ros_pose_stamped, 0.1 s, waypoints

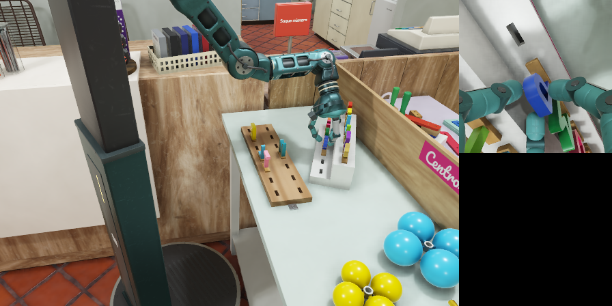R 499 -234 84, 6 -6 -100, 38 92 -3, 29, tips 0 -23 152, 20 11 152, -20 11 152. Base. Camera -312 -825 677, 48 67 -56, 81 -58 -1
pose: {position: {x: 0.4985, y: -0.2339, z: 0.0839}, orientation: {x: 0.193, y: 0.980, z: -0.023, w: 0.035}}
gripper: {position: 0.0287}
thumb: {thumb_x: 0.0000, thumb_y: -0.0226, thumb_z: 0.1524}
index: {index_x: 0.0197, index_y: 0.0114, index_z: 0.1523}
middle: {middle_x: -0.0196, middle_y: 0.0113, middle_z: 0.1524}
base: {forward: 0.0000, left: 0.0000, turn_left: 0.000}

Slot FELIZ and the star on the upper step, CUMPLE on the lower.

pose: {position: {x: 0.4803, y: -0.2244, z: 0.1169}, orientation: {x: 0.193, y: 0.980, z: -0.023, w: 0.035}}
gripper: {position: 0.0288}
thumb: {thumb_x: 0.0000, thumb_y: -0.0228, thumb_z: 0.1524}
index: {index_x: 0.0191, index_y: 0.0111, index_z: 0.1523}
middle: {middle_x: -0.0194, middle_y: 0.0116, middle_z: 0.1525}
